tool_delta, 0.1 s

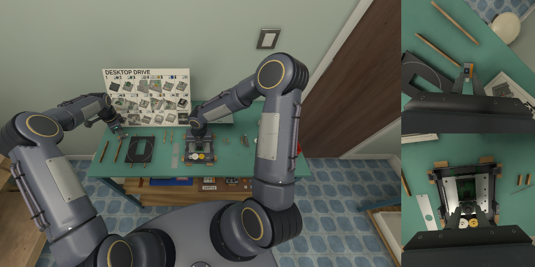R -6 687 411, 1 100 2, 100 -1 0, 34. L -410 685 488, -1 100 0, -57 0 82, 19. Base. Head -15 54. Camera 725, 0 82 58, 100 0 0

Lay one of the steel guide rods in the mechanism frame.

R501507484500500506500 L500500500 B500500500
